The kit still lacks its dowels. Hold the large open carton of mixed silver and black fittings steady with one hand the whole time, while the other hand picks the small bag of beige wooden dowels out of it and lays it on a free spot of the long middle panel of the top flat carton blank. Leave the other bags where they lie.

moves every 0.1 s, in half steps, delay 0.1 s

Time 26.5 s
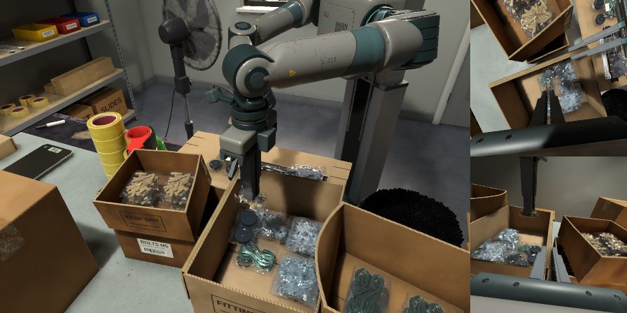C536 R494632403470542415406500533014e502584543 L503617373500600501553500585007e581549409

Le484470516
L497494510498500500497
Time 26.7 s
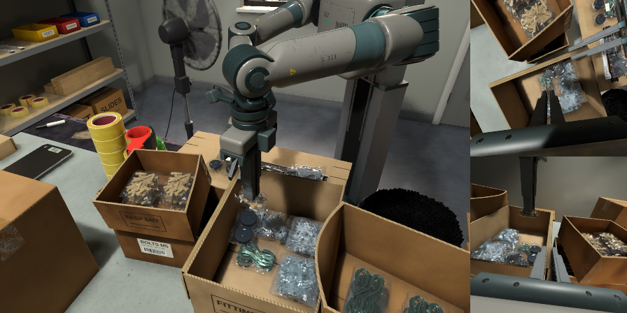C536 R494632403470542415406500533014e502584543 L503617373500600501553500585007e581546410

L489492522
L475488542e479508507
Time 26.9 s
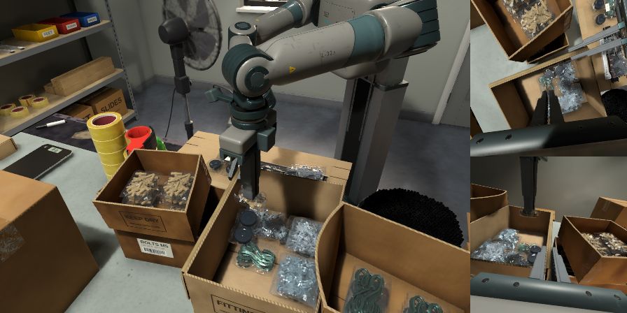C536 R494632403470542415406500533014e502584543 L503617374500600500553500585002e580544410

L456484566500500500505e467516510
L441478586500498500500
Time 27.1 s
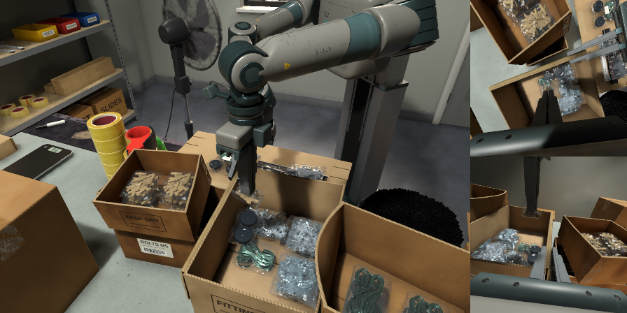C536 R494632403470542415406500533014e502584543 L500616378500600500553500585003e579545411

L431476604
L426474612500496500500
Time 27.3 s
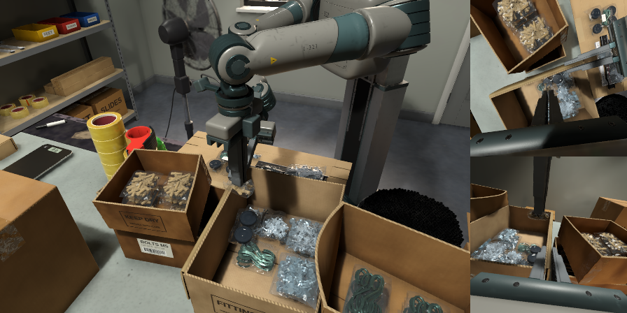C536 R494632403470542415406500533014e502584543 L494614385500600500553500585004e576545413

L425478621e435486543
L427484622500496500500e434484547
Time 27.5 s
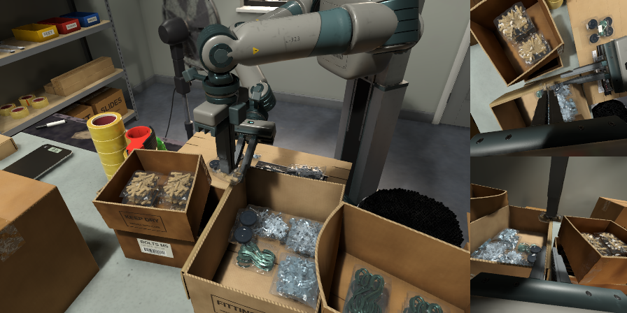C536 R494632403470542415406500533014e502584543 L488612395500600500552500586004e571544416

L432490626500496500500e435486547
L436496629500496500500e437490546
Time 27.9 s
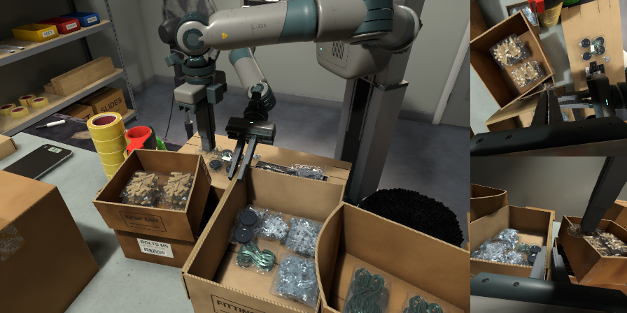C536 R494632403470542415406500533014e502584543 L476612415500600500550500587004e561540423

L451516633500496500500
L453518635500496500500
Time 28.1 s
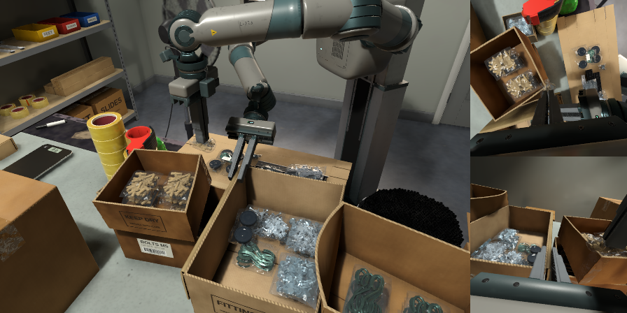C536 R494632403470542415406500533014e502584543 L472613425500600500549500587004e557540426

L455522635500496500500e440504554
L457528635500494502500e441502556
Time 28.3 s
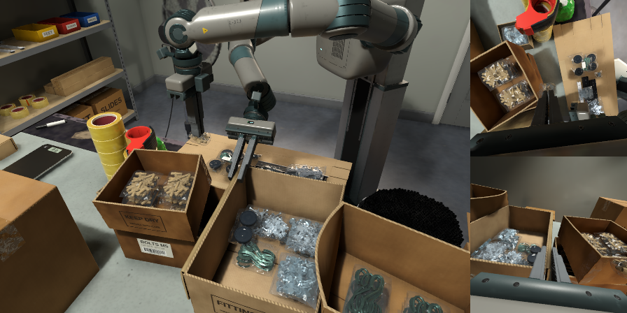C536 R494632403470542415406500533014e502584543 L468615436500600500548500588004e553540430

L463536634e441506556
L469544631502494500500e444516554
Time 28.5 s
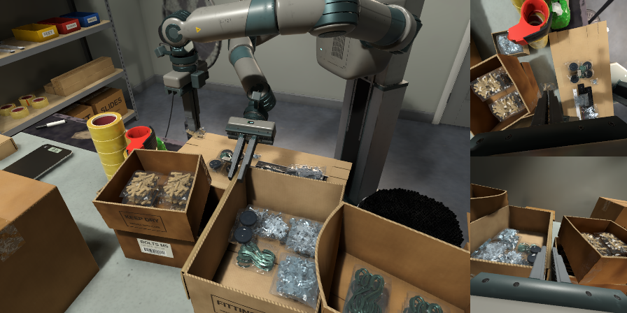C536 R494632403470542415406500533014e502584543 L464618447500600499546501589004e548540435

L475554630502496500500e444522554
L480564626502496500500
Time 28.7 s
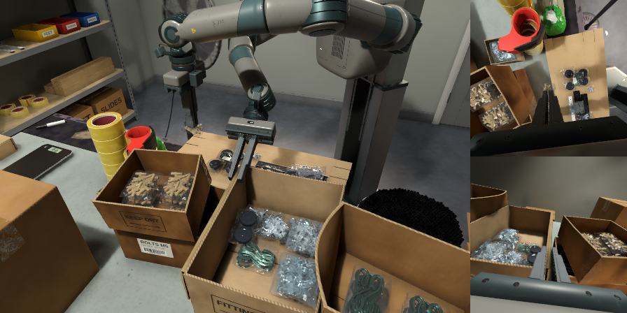C536 R494632403470542415406500533014e503584543 L462622457500600500545500589004e544541439

L486572623500496502500
L491578620500496502500
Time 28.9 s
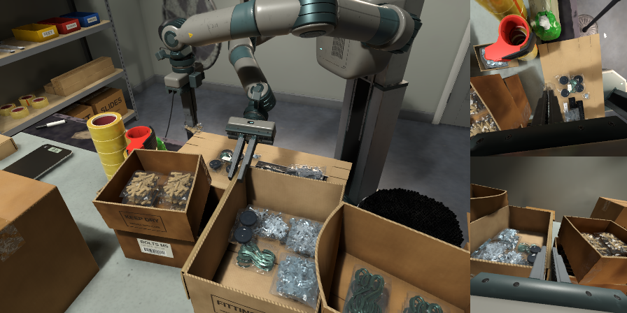C536 R494632403470542415406500533014e503584543 L460628467500600500544500590004e540543443

L497584617500496500500e452538553
L498590609500496500500e454542552
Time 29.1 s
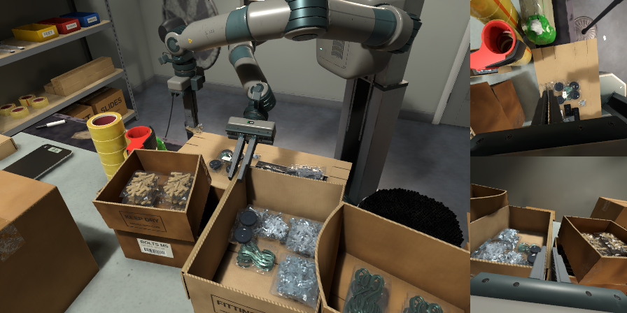C536 R494632403470542415406500533014e503584543 L459635476500600500543500590004e536546447

L501598601e454550552
L501606589e460558546
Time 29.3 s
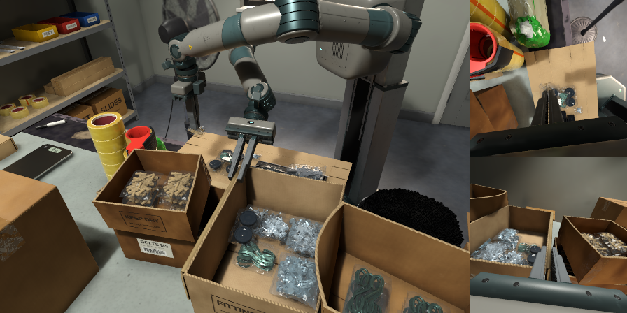C536 R494632403470542415406500533014e503584543 L459643485500600500542500591004e533549451

L506618576e463568541
L508622559e468574534
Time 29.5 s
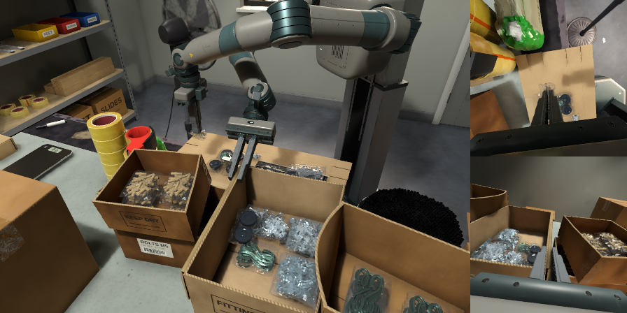C536 R494632403470542415406500533014e503584543 L459652491500600500542500591004e529554455

L510620545e475574527
L510606531500498502500e481568521
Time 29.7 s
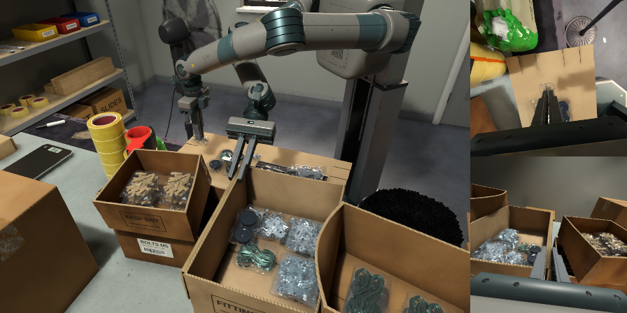C536 R494632403470542415406500533014e503584543 L460662495500600500542500591004e527559457

L511584519e486558514
L508562513e491546509
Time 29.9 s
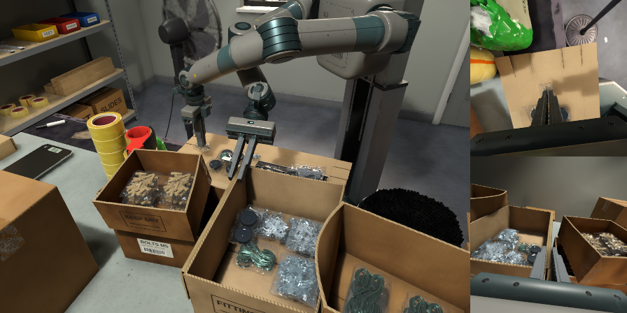C536 R494632403470542415406500533014e503584543 L460670497500600500541500591004e526564458

L505546509e493536509
L505534507500500500500
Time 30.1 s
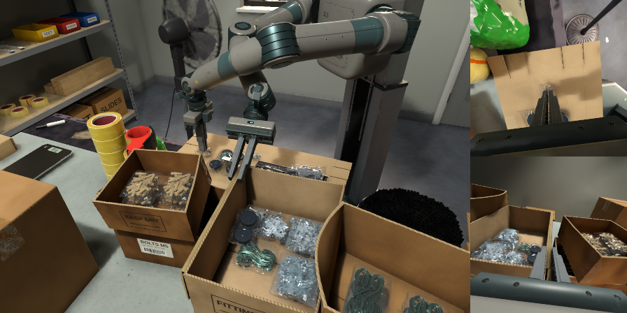C536 R494632403470542415406500533014e503584543 L461675498500600500541500591004e525567459

hold
L502508504
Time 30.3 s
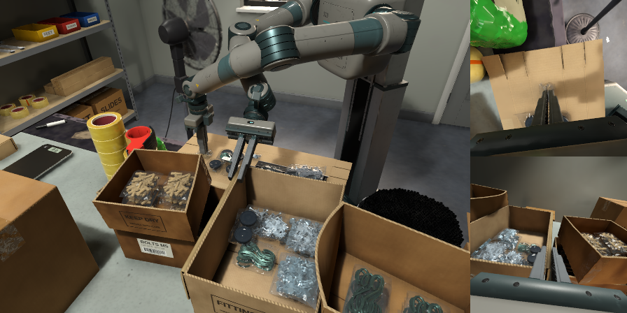C536 R494632403470542415406500533014e503584543 L461677498500600500541500591004e525568459

hold
hold
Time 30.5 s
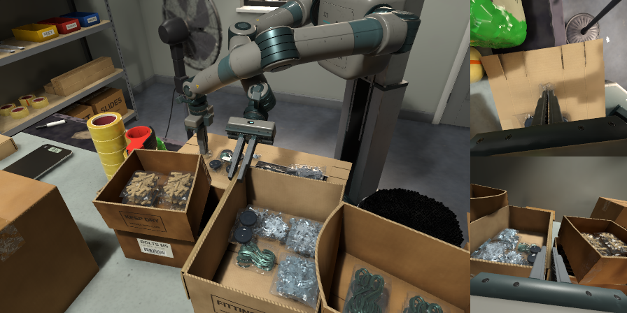C536 R494632403470542415406500533014e503584543 L461677498500600500541500591004e525568459

hold
hold
hold
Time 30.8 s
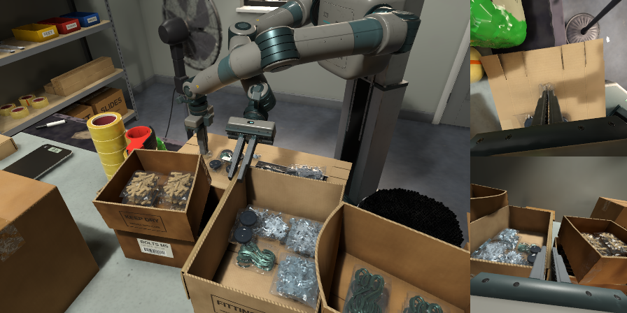C536 R494632403470542415406500533014e503584543 L461677498500600500541500591004e525568459

hold
hold
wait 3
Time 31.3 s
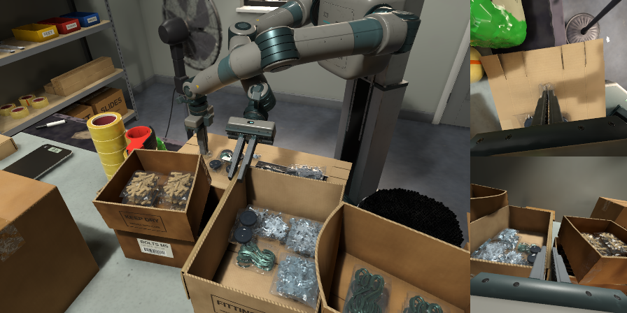C536 R494632403470542415406500533014e503584543 L461677498500600500541500591004e525568459

hold
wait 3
L502500502
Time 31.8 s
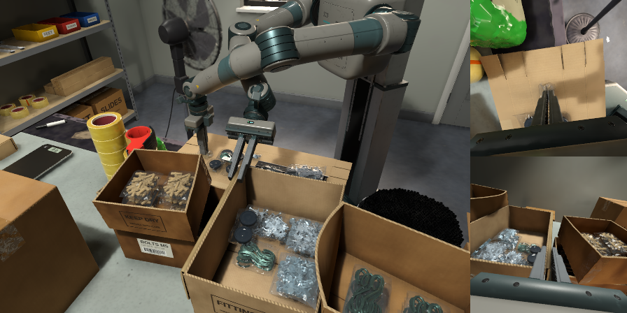C536 R494632403470542415406500533014e503584543 L461677498500600500541500591004e525568459

hold
hold
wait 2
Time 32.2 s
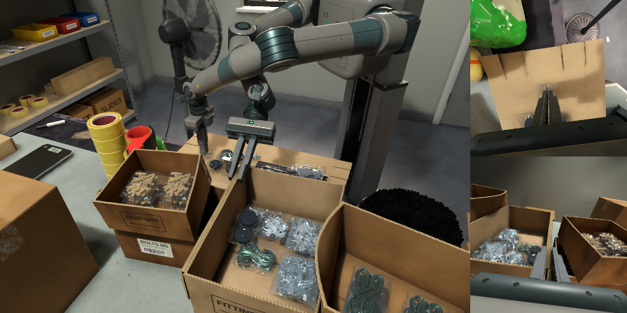C536 R494632403470542415406500533014e503584543 L461677498500600500541500591004e525568459

hold
hold
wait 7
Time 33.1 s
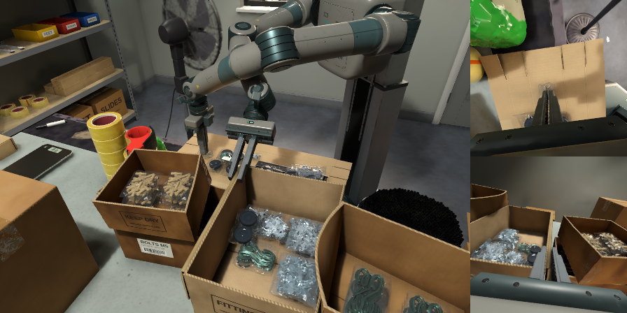C536 R494632403470542415406500533014e503584543 L461677498500600500541500591004e525568459

hold
hold
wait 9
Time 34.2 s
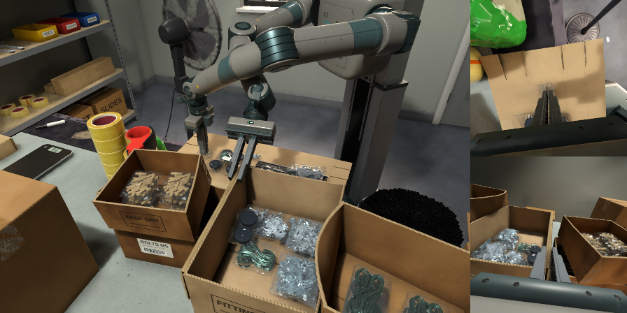C536 R494632403470542415406500533014e503584543 L461677498500600500541500591004e525568459

hold
hold
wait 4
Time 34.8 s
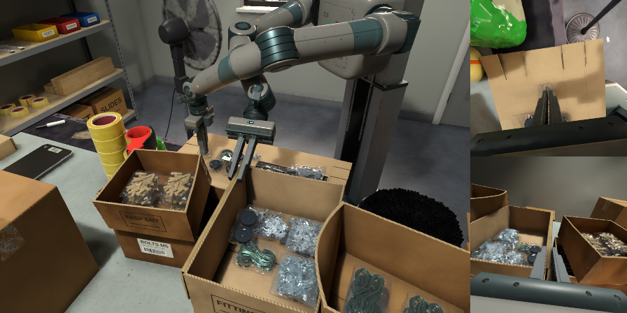C536 R494632403470542415406500533014e503584543 L461677498500600500541500591004e525568459

hold
hold
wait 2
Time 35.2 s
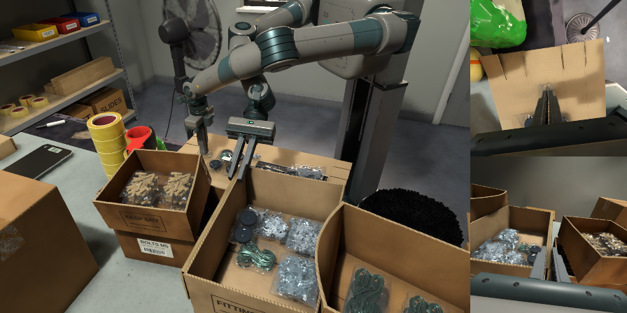C536 R494632403470542415406500533014e503584543 L461677498500600500541500591004e525568459

L502500502500500500540
L502500502500500500540
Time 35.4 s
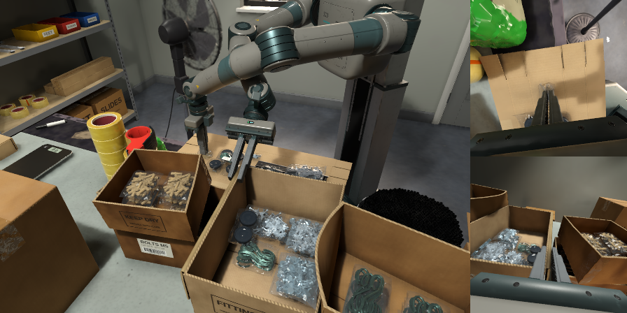C536 R494632403470542415406500533014e503584543 L461677498500600500541500591018e525568459

L502500502500500500540
L502500502500500500521
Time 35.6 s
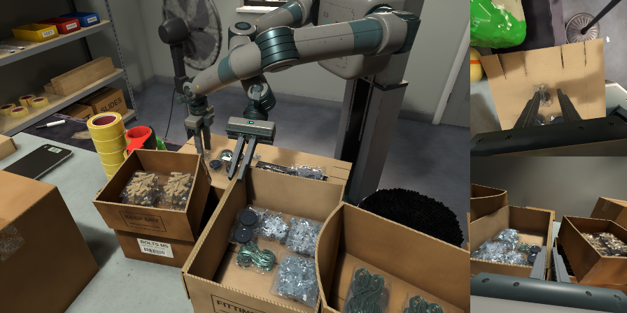C536 R494632403470542415406500533014e503584543 L461677498500600500541500591058e525568459

hold
L500498502
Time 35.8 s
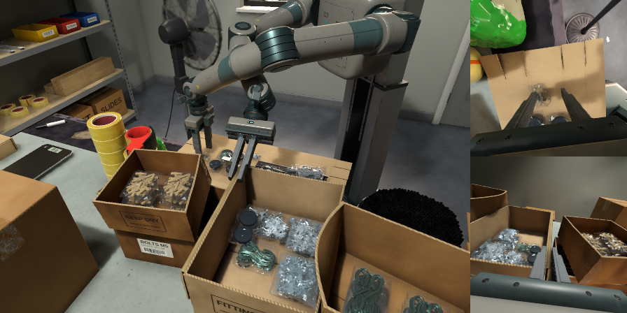C536 R494632403470542415406500533014e503584543 L461677498500600500541500591065e525568459

hold
hold
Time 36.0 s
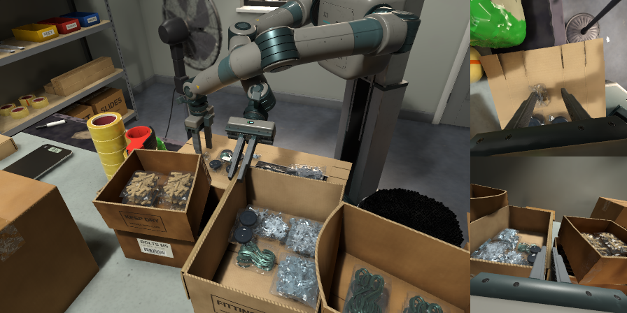C536 R494632403470542415406500533014e503584543 L461677498500600500541500591065e525568459

L502492502
L502480502
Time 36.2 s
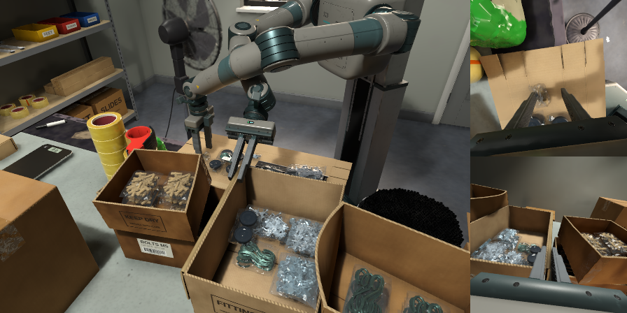C536 R494632403470542415406500533014e503584543 L461677498500600500541500591065e525568459

L500462502
L498444500
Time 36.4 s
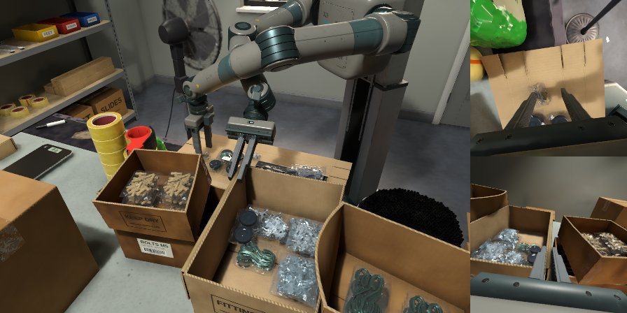C536 R494632403470542415406500533014e503584543 L461675498500600500541500591065e525567459

L494424499e506458497
L487400494e506448499
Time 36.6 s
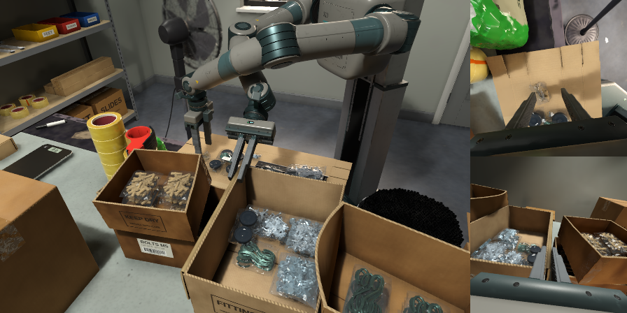C536 R494632403470542415406500533014e503584543 L461670498500600500541500591065e526564458

L481388490e506446501
L474384487e506452503
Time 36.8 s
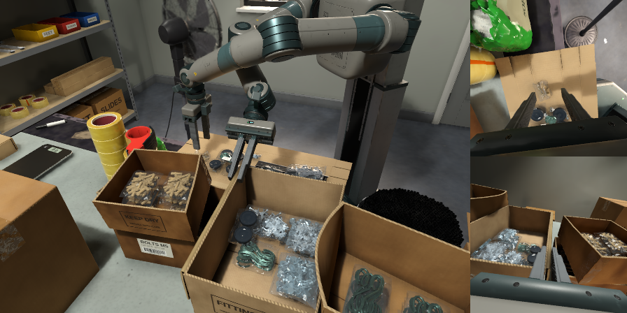C536 R494632403470542415406500533014e503584543 L459661497499600500541500591065e527558458

L474396485e503460508
L476418489
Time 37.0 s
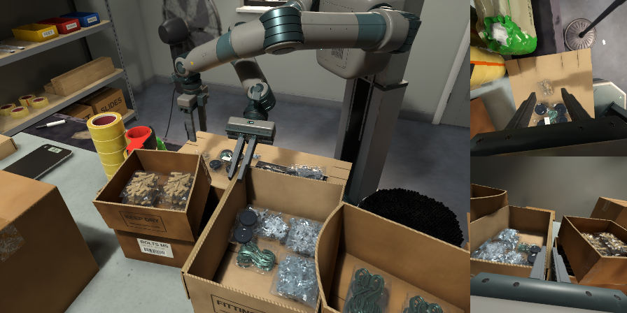C536 R494632403470542415406500533014e503584543 L457652496500600500541500591065e527554458

L483442492
hold
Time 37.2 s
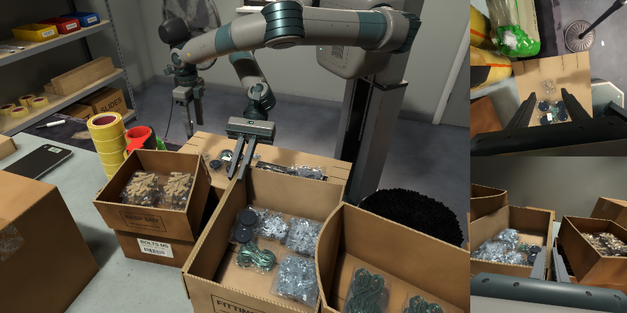C536 R494632403470542415406500533014e503584543 L455647495500600500541500591065e528552458

hold
hold
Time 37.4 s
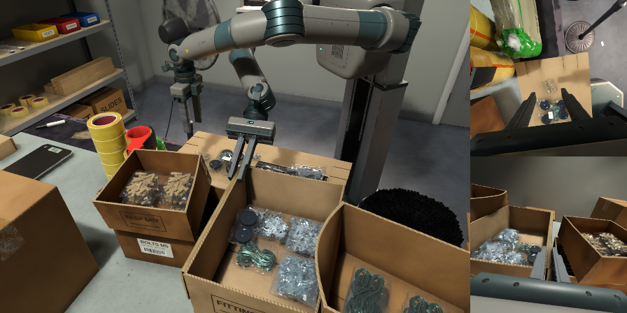C536 R494632403470542415406500533014e503584543 L455645494500600500541500591065e528551458

hold
hold
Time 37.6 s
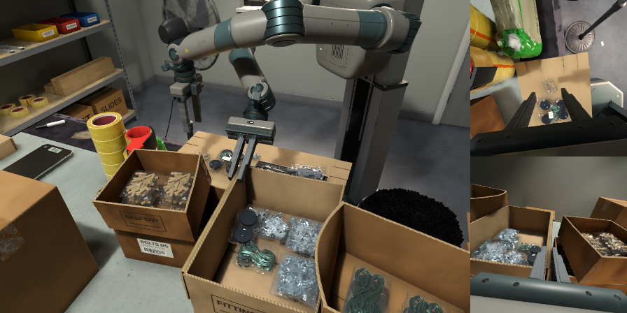C536 R494632403470542415406500533014e503584543 L455645494500600500541500591065e528551458

hold
hold
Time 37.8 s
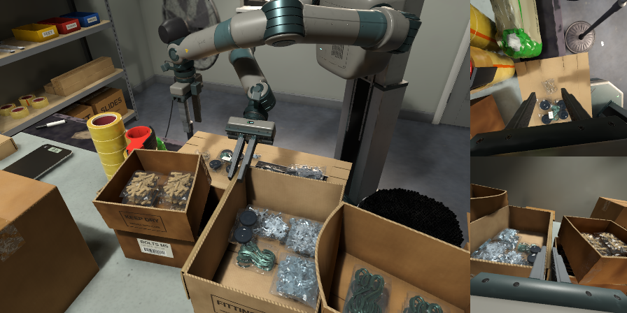C536 R494632403470542415406500533014e503584543 L455645494500600500541500591065e528551458

hold
L502500502
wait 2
R501498504500500500540
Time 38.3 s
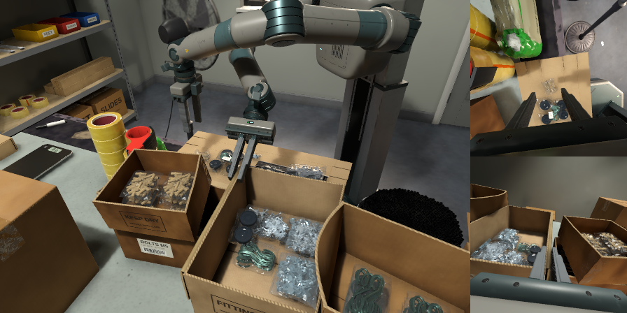C536 R494632403470542415406500533014e503584543 L455645494500600500541500591065e528551458

R501498504500500500540
R502496504500500500527
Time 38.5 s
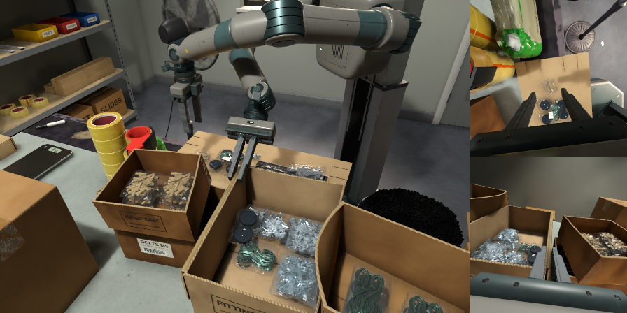C536 R493632403470542415406500533044e502584543 L455645494500600500541500591065e528551458

hold
R505492507
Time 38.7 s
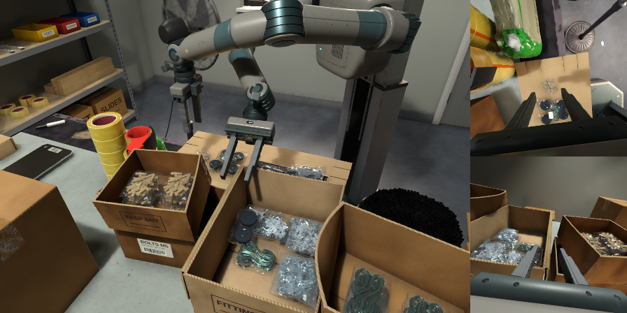C536 R493632403470543415406500533055e502584543 L455645494500600500541500591065e528551458

R508484515
R512470531
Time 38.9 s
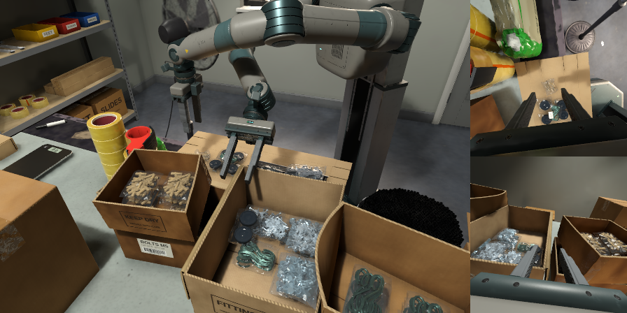C536 R494632404470543415406500533055e502583544 L455645494500600500541500591065e528551458

R518454548
R524438563
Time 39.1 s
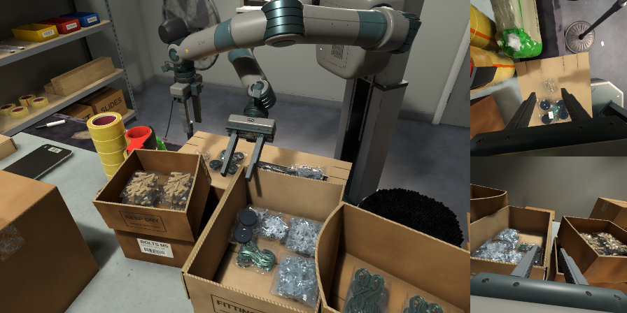C536 R494630406470543415406500533055e499581546 L455645494500600500541500591065e528551458

R528424577
R531418581
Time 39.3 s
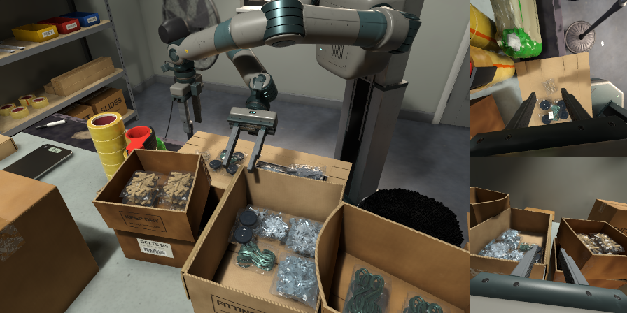C536 R496625411470542415406500533055e495577551 L455645494500600500541500591065e528551458

R531420581
R527432571
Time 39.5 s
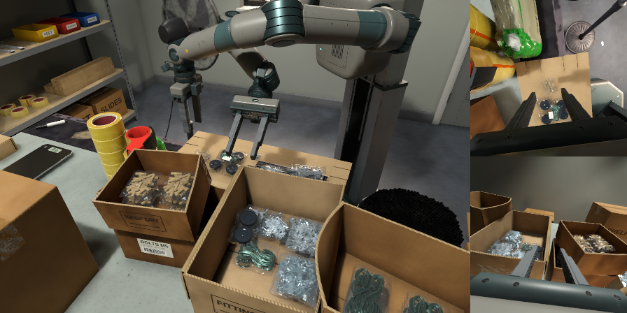C536 R498618418470542415406500533055e492572556 L455645494500600500541500591065e528551458

R521446556
R515462538
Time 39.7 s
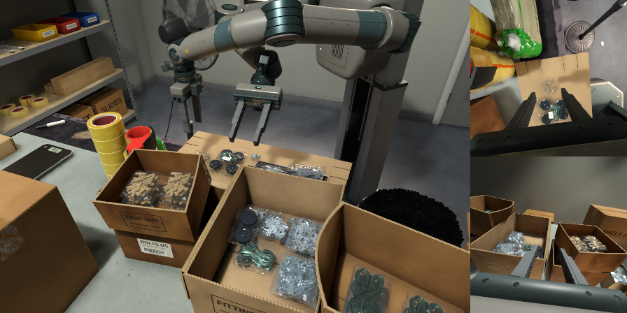C536 R500613423470542415406500533055e489568559 L455645494500600500541500591065e528551458

R509478523
hold
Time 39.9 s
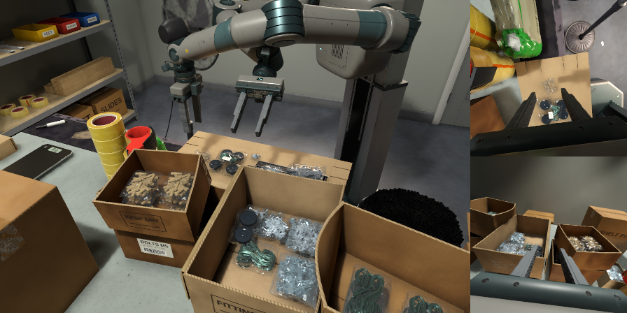C536 R501610426470542415406500533055e489567561 L455645494500600500541500591065e528551458

hold
hold
